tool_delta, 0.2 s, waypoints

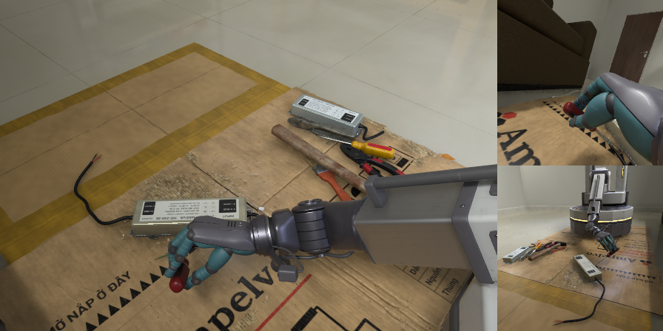R -114 556 343, -66 69 -30, -75 -59 29, 19, tips 11 24 127, 21 60 122, 8 56 123, -13 55 119, -28 57 108. Camera 655, 0 68 73, 100 0 0

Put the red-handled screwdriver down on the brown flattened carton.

R501500500500500500485t497517497i500500500m497491496r501495498l500500500
